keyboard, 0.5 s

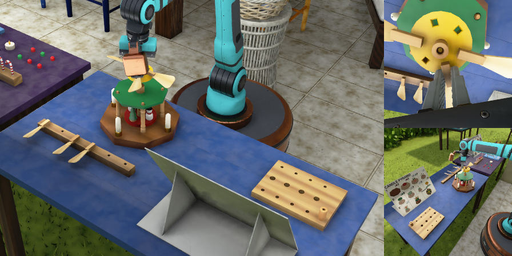R -127 988 1523, 0 100 -2, 100 0 -7, 11. Camera 1230, 3 62 78, 100 -5 0

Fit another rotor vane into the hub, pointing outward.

> a1 f1 z11
